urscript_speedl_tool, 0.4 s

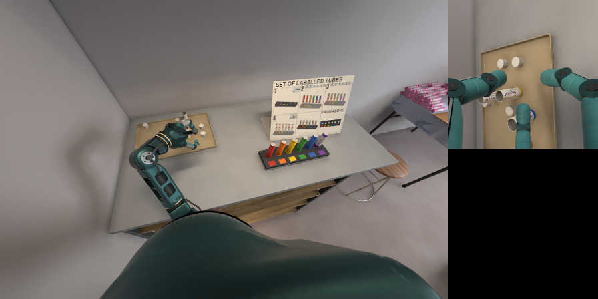R -145 491 436, 33 70 63, -31 71 -63, 47, tips 0 -31 152, 28 16 152, -28 16 153. Base. Head -18 53. Camera 641, 0 80 59, 100 0 0

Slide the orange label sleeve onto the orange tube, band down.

speedl(in_tool([-0.229, 0.027, -0.023, 0.09, -0.31, -0.29]), a=5)
rq_move(174)
set_thumb([0.000, 0.000, 0.000])
set_index([0.000, 0.000, 0.000])
set_middle([0.000, 0.000, 0.000])
set_base([0.000, 0.000, 0.000])
set_head([0.00, 0.00])
